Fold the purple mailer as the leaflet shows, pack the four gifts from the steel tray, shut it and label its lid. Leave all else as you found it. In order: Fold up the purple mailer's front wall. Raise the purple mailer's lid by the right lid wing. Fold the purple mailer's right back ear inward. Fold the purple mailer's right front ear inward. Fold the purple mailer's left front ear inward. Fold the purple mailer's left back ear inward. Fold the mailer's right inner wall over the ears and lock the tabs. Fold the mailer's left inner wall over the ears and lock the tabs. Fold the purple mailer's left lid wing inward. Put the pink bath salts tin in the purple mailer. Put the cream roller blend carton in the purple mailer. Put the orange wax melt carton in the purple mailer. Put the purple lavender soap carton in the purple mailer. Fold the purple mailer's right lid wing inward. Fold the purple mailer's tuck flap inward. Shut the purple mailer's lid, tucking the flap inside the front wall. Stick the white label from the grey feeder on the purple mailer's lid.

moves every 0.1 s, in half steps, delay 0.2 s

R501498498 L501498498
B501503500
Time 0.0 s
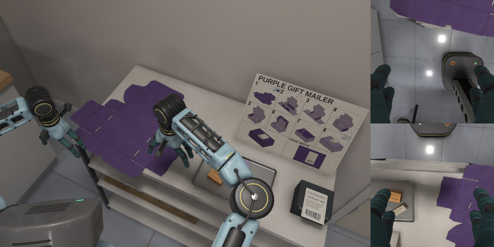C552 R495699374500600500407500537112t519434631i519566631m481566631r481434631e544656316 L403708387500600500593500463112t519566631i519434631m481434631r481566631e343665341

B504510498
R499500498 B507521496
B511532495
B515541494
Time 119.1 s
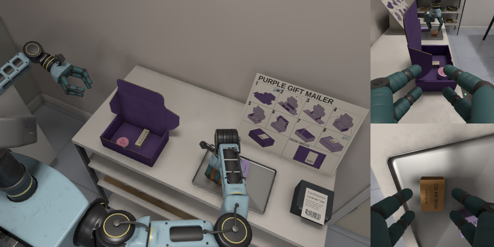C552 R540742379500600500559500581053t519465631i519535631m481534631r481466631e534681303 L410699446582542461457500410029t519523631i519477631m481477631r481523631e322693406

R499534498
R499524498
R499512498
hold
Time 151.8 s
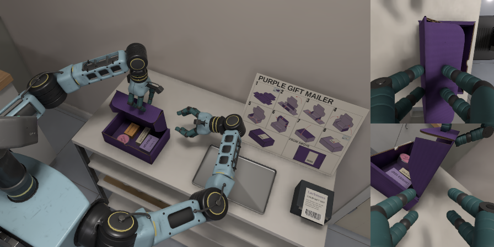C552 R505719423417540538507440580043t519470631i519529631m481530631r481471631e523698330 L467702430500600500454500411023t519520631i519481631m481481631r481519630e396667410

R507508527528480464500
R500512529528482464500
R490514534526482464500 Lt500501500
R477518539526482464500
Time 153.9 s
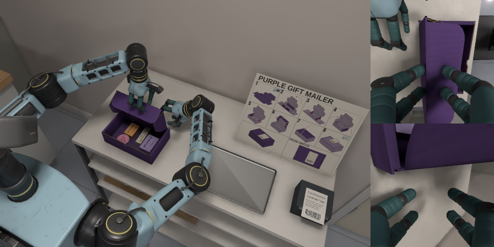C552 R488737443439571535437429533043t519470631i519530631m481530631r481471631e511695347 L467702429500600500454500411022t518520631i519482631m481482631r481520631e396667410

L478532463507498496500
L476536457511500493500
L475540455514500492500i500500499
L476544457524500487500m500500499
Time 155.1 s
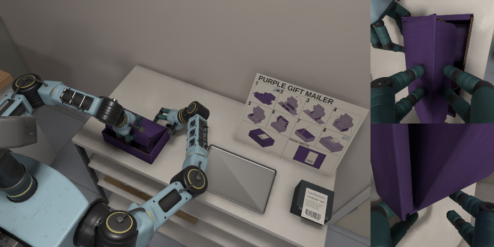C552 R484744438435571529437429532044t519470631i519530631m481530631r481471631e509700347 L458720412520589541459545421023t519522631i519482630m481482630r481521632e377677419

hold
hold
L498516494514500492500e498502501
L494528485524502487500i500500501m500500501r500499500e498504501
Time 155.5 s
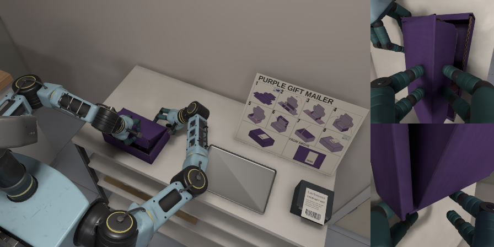C552 R484744439435571529437429532044t519470631i519530631m481530631r481471631e509700347 L457722411522587544460549423023t519522631i519482630m481482630r481521632e376678419

Rt500499501e501494504 L490538478527502486500t500499500i500500501m500500501
L489538476t500501500i500499500m500499500r500501500
L492532477502500499500t500504500i500498499m500497499r500503500
L493528481485500506500i500498499r500503500
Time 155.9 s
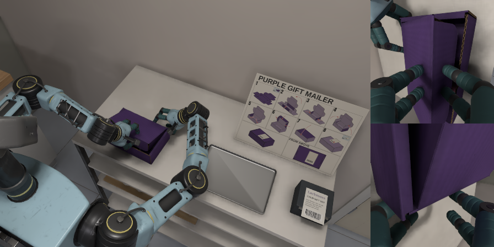C552 R484744439435571529437429532044t519470631i519530631m481530631r481471631e510700347 L456726409527580553463560429025t519522631i519480631m481480631r481521632e375679419

L494524485473500514500
Rt499500499 L493522489465500518500t500501500
L495520491465500518500t500499500r500501500
Rt500500499i500499500 L496522493467500515500t500499500
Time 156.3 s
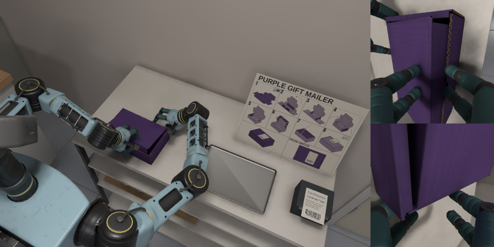C552 R484744438435571529437429532045t519469632i519530631m481530631r481471631e510699346 L455731406524585547461552424032t519525631i519477631m481477630r481524632e376681418

L497526495476500511500m500502500
L497534497i500505499
Rt500501500 L498536499i500508499m500507500
Ri500501500 Li500510499m500510500
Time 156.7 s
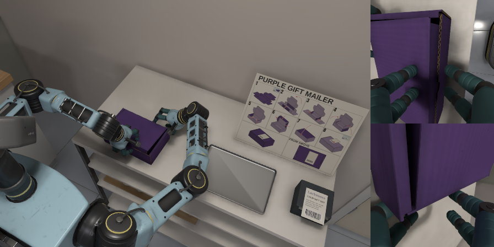C552 R483744438436571529437429532045t518469631i519530631m481530631r481471631e510699346 L454732404518593533458537417036t519524631i519472631m481472630r481525632e375683418

Li500513499m500512500
Li500514499m500513500
Rt501501501 Li500516499m500515500
Li500517499m500516500
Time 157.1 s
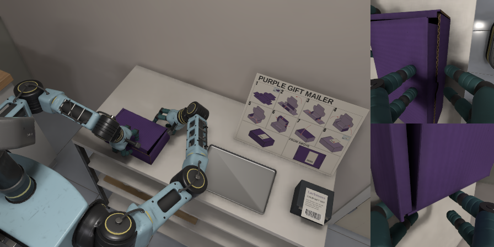C552 R483744438436571529437429532044t518470631i519530631m481530631r481471631e510699347 L454732404518592534458539418038t519524631i519470630m481470630r481525632e375683418

L498524501495502503500t500507500i500509500m500508501r500508500
L495508497502504499500i500507500m500507501
R498498501 L497500497513504494500m500506501r500506500
R498494499t500501499 L505502495522504490500i500507499r500502499
Rt500500499 L510504491531502483500i500505499m500504500
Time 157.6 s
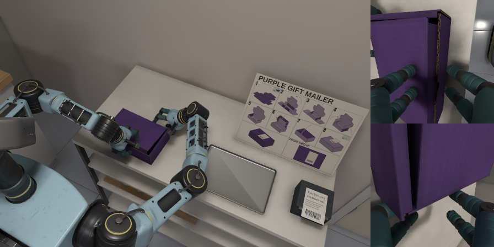C552 R484744438436571529437429532044t519470632i519530631m481530631r481471631e510699347 L454732404519591536458541419043t519529631i519470631m481471631r481530632e375683418

R499492496500500500500 L515506488534502480500m500502500e523498494
L517508487538500479500i500502500m500501500e531498492
L520508488538500479500i500500499m500500499
L517508493534500480500i500498500m500499499
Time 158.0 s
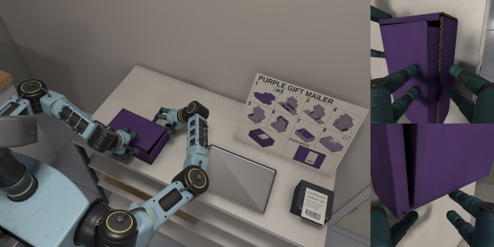C552 R483744438436571529437429532044t519471631i519530631m481530631r481471631e510699346 L455733403526583549461556427041t519531631i519474631m481473632r481531631e377683418

L513506501527502484500i500497500m500497499
L508504508518502489500i500496500m500496500
L507502511i500496500m500496500
L506496513502500499500i500496500
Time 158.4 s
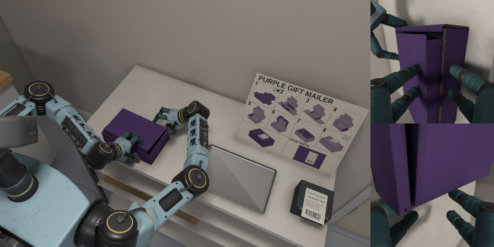C552 R484743438435571529437429532044t519470631i519530631m481530631r481471631e510699346 L459734403534568565468573440042t519531631i519473631m481473631r481532631e382684416

R498500501 L506486513493500504500
R501500504 L506476515484500509500
R502500506t499499500 L507470517478500512500
Ri500499500 L506472515480500512500r500498500
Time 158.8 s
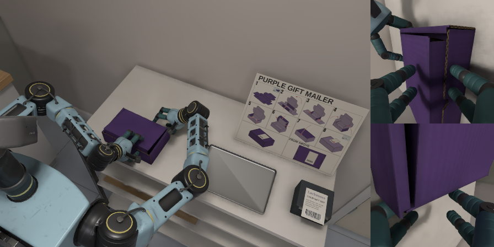C552 R484743439435571529437429532044t519470631i519530631m481530631r481471631e510699347 L460733405536566566468575442047t519533631i519469631m481469631r481533631e382684416

L505480509i500501500m500502500
Rt500499501 Lt500495499i500507499m500507499r500493499
L500496500498500501500t500494499i500509499m500510499r500491499
Rt501500500 L498498501t500494499i500508499
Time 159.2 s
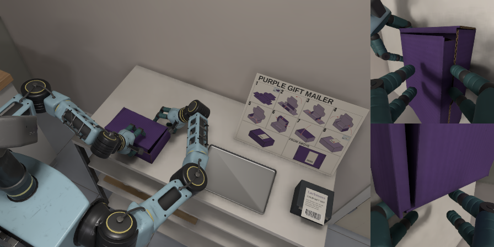C552 R484744440435571529437429532044t518470631i519530631m481530631r481471631e509698348 L461729407531575559464566434048t519533631i519469631m481469631r481533631e381681417

hold
R498500499t500501499 Lt500498500i500501500m500501500r500498500
Rt500501500 Li500499500m500499500
L493506489507500496500t500500501i500499500m500499500r500499500
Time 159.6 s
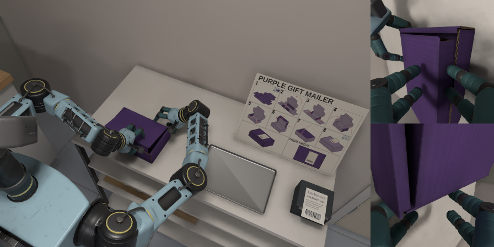C552 R484744440435571529437429532045t519469631i519530631m481530631r481471631e509698348 L461729407531576558464565434034t519527630i519477630m481478630r481527630e380681417

L484516471516500491500t500501500r500501500e513506494
L480520464525500487500t500503500i500498500m500498500r500503500e519508493
L484514471527500484500t500509500i500490501m500488501r500509501e519506493
L492508486527500484500t500507500i500489501m500487500
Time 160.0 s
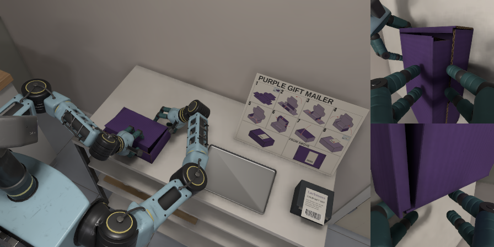C552 R484744440435571529437429532044t519470631i519530631m481530631r481471631e509698348 L460730405533572561465570437035t519528631i519476630m481477630r481527630e381682417

L497506495527500484500t500505500i500491501m500490500
L497508497527500484500i500495500r500503500
L497512495529500484500i500497500m500498500
L496516493529500484500
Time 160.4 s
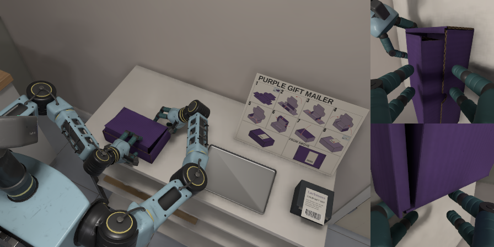C552 R484744440435571529437429532044t519470631i519530631m481530631r481471631e509698348 L459732403539558572472581449052t519535631i519466631m481466631r481535631e384683416

L496520493529500484500
L498516501524500487500
L505508511e511500495
L510498520e502486501
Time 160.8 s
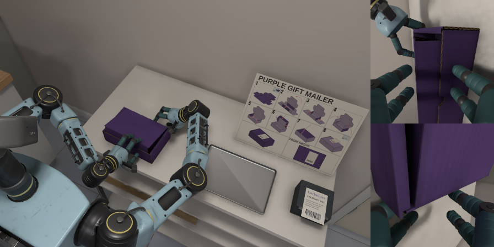C552 R484744440435571529437429532044t519470631i519530631m481530631r481471631e509698348 L458734402543542580480591463055t519535631i519464631m481465631r481536631e388685414

L513490524e493486506
L510490520e491488506
hold
Ri500501500
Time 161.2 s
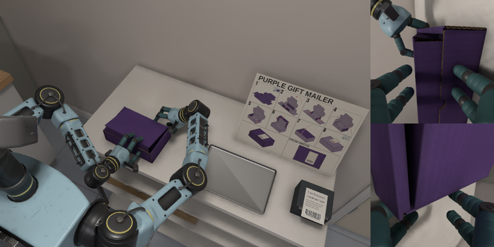C552 R485744440436571529437429532043t518470631i519530631m481530631r481471631e509698348 L460734405544538581482593467057t519538631i519464631m481465631r481538631e389685413

Lt500496500i500505500m500504500r500494500
Lt500491500i500511499m500511499r500487499
Lt500487499i500517497m500517497r500481498
Rt501500500 L503496510t500487499i500513498m500513498
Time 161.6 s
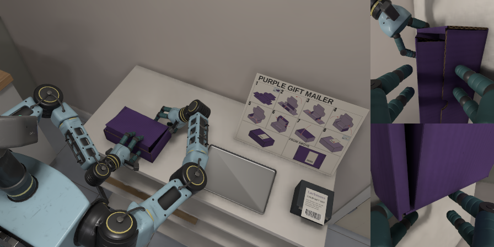C552 R485744440436571529437429532044t518470631i519530631m481530631r481471631e509698348 L460734405544539581481592466056t519539630i519466631m481466631r481540631e389684414

R493498496 L503488512498498501500i500507499m500507499r500486499
R495500495 L506480515493498504500t500492500i500502500m500502500r500489499
R495500497 L508470521486498508500t500493500i500499500m500499500r500491499
R496500499 L511464524482498509500t500494500i500498501m500498501r500493500
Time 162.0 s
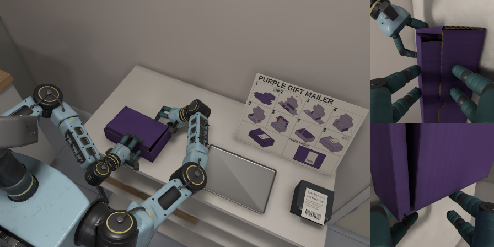C552 R485744440436571529437429533044t519470631i519530631m481530631r481471631e509698348 L460733405544541580480591464041t519535630i519477629m481477629r481535631e388684414

R496502501 L512460528478498512500t500498500i500491501m500491501r500497500
R497502503i500501500 L515458531475498513500t500499500i500490501m500490501r500498500
R499504502 L515458533473500514500e476466511
R499502502t499500500 L515458533471500514500r500496500e476468511
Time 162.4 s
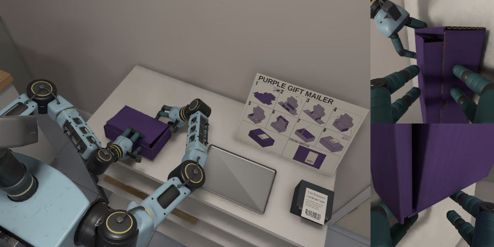C552 R486744442436571529438429533044t519470631i519530631m481530631r481471631e507697350 L462729408540554574474584453048t519537631i519473630m481473630r481537631e385681416

R499502502 L516460535471500514500t500496500i500497500m500497500r500495500
R499502502 L518462535471500516500t500493500i500502500m500502500r500491500
R499504502 L518466535473500514500t500489500i500507499m500507499r500486499
R499504502 L517470533476500513500t500486499i500512498m500512498r500481498
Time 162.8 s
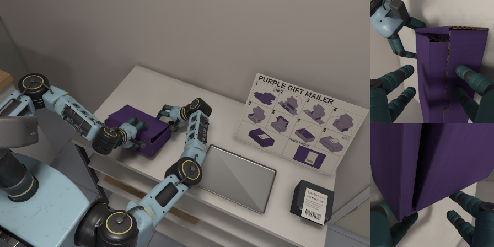C552 R486745443436571529438429533043t518470631i519529631m481530631r481471631e505697352 L464723412534570563466571439057t519540631i519467631m481467631r481540631e381676417

R498502501i500503500 L514478529482500509500m500509499
L511486524489498505500t500492500i500502500m500502500r500488499
R495498495i500505500 Lt500496500i500496501m500496501r500494500
L503498512t500498500i500493501m500493501r500496500
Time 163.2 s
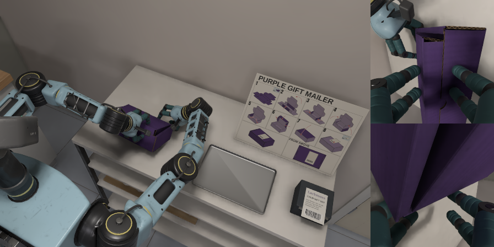C552 R487746445436571529438429534041t518470631i519527631m481530631r481471631e502695355 L466718416527581551460558429041t519534630i519477629m481477629r481533630e381674417

Ri500506500 Lt500498500i500493501m500493501r500497500
Ri500507500 L502500508503500497500t500498500i500494501m500494501r500497500
Lr500497500
Ri500508501 Lt500497500i500496500m500497500r500497500
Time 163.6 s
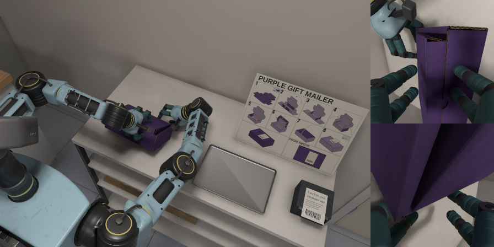C552 R487746445436571529437430533042t518470631i519527631m481530631r481471631e501695356 L467718417526583550460556428050t519537631i519471630m481470630r481536631e381673417

R494496491 L499504502505500497500i500497500m500497500
Ri500508501 L495508497511500495500
R493494489 L492510492516500491500t500493500i500503500m500502500r500492500
R493494489 L491512488518500491500t500489500i500508499m500508499r500486499
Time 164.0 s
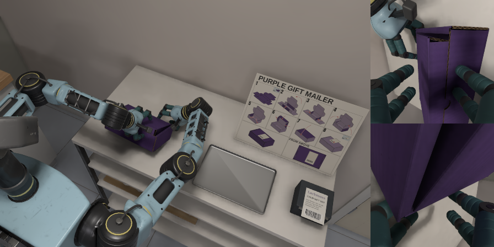C552 R487746445436571529437430533043t518470631i519529631m481530631r481471631e501695355 L467718417527582550460557428057t519540631i519466631m481467631r481539631e381674417

R491494488 L491514488518498489500t500488500i500511499m500511499r500484499
R491494488 L491516488518498489500t500490499i500507499m500507499r500486499
R491492488 L491518490520498488500t500494500i500501500m500501500r500491500
R490492486 L491520488522500488500t500496500i500496501m500496501r500495500
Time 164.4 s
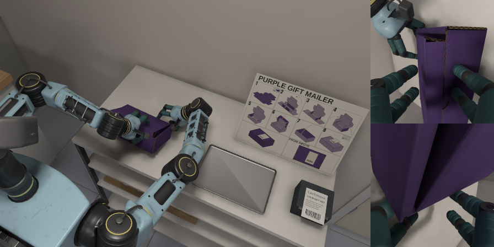C552 R487745444436571529437430533044t518470631i519530631m481530631r481471631e503696354 L465720414530576557463564433045t519535631i519474630m481474630r481535631e380674418

R490492486 L490524486525500487500t500498500i500494501m500494501r500497500
R490494484 L489530482531500483500i500494501m500494501r500497500e515514494
R489494482 L488534480534500480500t500497500i500495500m500495500e519514493
R488494480 L487536481534500480500t500497500i500496500r500496500
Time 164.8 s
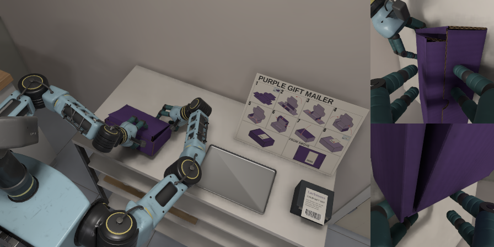C552 R486745443436571529437430533045t518470631i519531631m481530631r481471631e505697353 L463723411535568565467573441050t519537631i519471631m481471631r481537631e381676417

R487494483i500503499 L487538481534500480500m500497500r500496500
R489496482 L490536484533500483500i500498500
R490498484i500501500 L493532488529500484500t500493500i500502500m500502500r500491500
R490498486i500501500 L494528491523500486500t500491499i500506499m500506499r500488499
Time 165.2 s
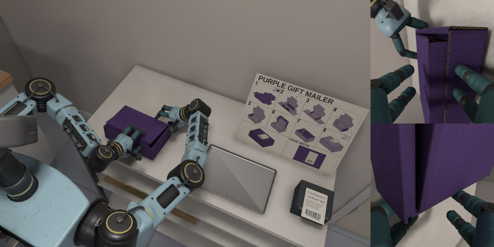C552 R486744441436571529437429533047t518470631i519533631m481530631r481471631e507697350 L461729408541551576475586455056t519539631i519467631m481467631r481539631e384679416

R491498488t501500500i500501500 L491520488518500489500t500490499i500508499m500508499r500486499
Rt501501500i500501500 L486514479t500488500i500509499m500509499r500486499
Ri500500501 L487504481500500500500t500483498i500520495m500520495r500476496e505504497
L489494490487500506500t500476494i500531488m500531488r500465489e491492505
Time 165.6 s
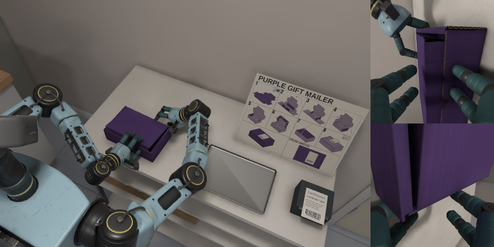C552 R485744440436571529437429533047t518469631i519532631m481530631r481471631e508698348 L460733405544540580481592465045t519534630i519472630m481472630r481534630e388684414

L492488502476500513500t500477492i500530486m500531486r500467487
L492484510471500516500t500492498i500513495m500513495r500485495
Ri500499500 L493484512467500517500t500501501i500500501m500501500r500498499
L493486512467500517500t500507504i500490506m500492504r500505503
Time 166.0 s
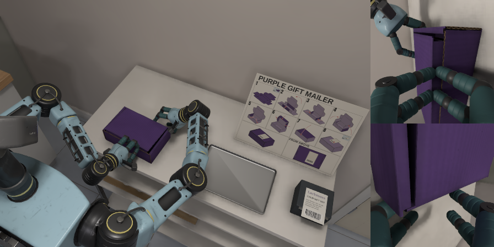C552 R484744440435571529437429532046t519470631i519531631m481530631r481471631e509698348 L458733403542547577477588459000t519510625i519498622m481496623r481508624e387683414

L493488512465500518500t500511505i500480509m500483507r500514506
L493488512465500518500t500511504i500477509m500481507r500516506
L493488512466498520500i500473509m500486504e468484513
Ri500498499 L493490514466498520500i500469509
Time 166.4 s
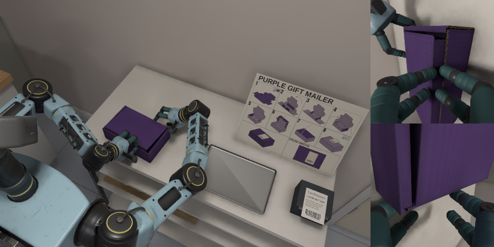C552 R485744440436571529437429533045t519470631i519532632m481530631r481471631e509698348 L457731405537565567468576443006t519519630i519497623m481486629r481515629e381681417

L494490516466498520500i500466509
L492490510463500518500i500488503r500501500
L491494505469500515500i500503500
L494504500476500513500i500508499
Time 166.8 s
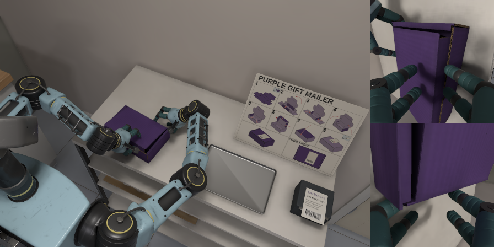C552 R484744440435571529437429533044t519470631i519530631m481530631r481471631e509699348 L456730407528580553461560430040t519524631i519468632m481476631r481524631e377679418

L495514495482500509500
L497518495486500508500
L497516495489500505500
hold
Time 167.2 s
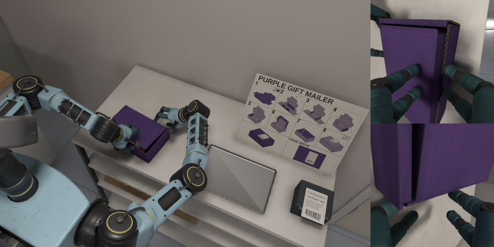C552 R484744440435571529437429532044t519470631i519530631m481530631r481471631e509699348 L455731407522589540457546422034t519524631i519474632m481476631r481524631e375680419

Ri500500501 L497504497
hold
Li500501499
hold
L498502499498500501500i500502499m500501500
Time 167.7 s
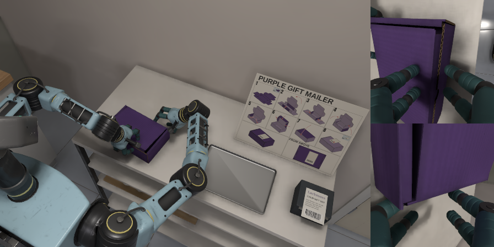C552 R484744440435571529437429532044t519470631i519530631m481530631r481471631e509699348 L455733406521591537456543421033t519524631i519475631m481475631r481524631e375681419

L498508499495500503500
L497516497491500506500
L497520497489500507500i500501500
Ri500500499 L497518495489500507500
L497512497i500501501
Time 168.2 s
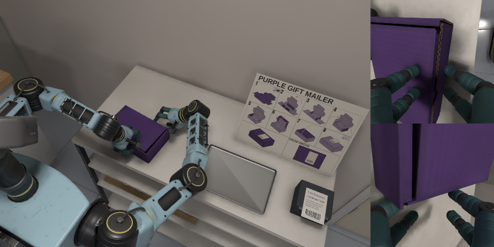C552 R484744440435571529437429532044t519470631i519530632m481530631r481471631e509699348 L455735406519592534455539420032t519524631i519476631m481475631r481524631e375682419

L497506497495500503500m500502500
Lm500501500
hold
hold
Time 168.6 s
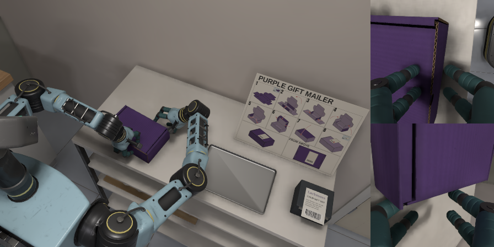C552 R484744440435571529437429532044t519470631i519530631m481530631r481471631e509699348 L454737406516594531454534418033t519524631i519475631m481476631r481524631e375683418

R528468490500502500500 L498470509498490499500e499480502
R559436480500504500500 L496446518495478497500t500502500i500501499m500498500r500502500e501474502
R579410464502508499500 L497440528493466498500i500499499
R582404449502512501500t500506500i500495500m500494500r500506500 L496454532491458498500r500501500
R584414434504516501500t500512500i500489500m500489500r500511500 L496468538489454497500
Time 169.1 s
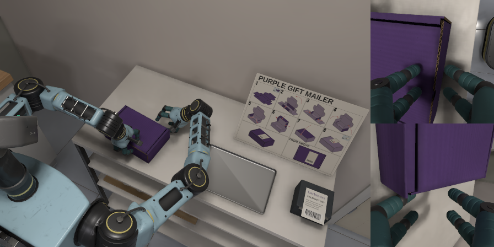C552 R488740439436571529437429533044t519470631i519530631m481530631r481471631e511697347 L454733407515594530458533415033t519525631i519476631m481476631r481525631e375681419

R586430421505522503500t500506500i500494500m500495500r500505500e571484402 L494474541489452497500i500499500
R592456409505526503500t500508498i500488497m500488497r500512497 L492476541489452497500
R593478400507532502500t500503500i500497500m500496500r500504500 L492476541489452497500
R594492396507534502500i500497501 L494476539489452497500
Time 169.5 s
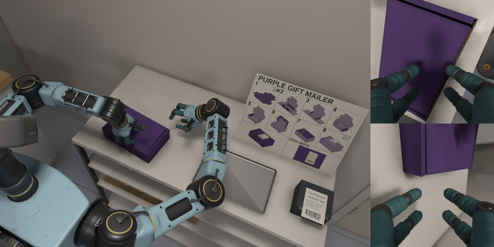C552 R503726429439570537440429537028t519479631i519523631m481522631r481478631e522694334 L454727413509596527481528406035t519526631i519475631m481474631r481526631e375679419

R594500394507536502500t500508498i500489497m500489497r500511497 L494476541489452497500
R592502395507536504500t500501500i500499501m500500501r500500501 L494478541489452497500
R592502397507536504500t500498500m500502501r500498501 L492478541489452497500
R592502397507536502500t500496501 L492478541489454497500e502488499
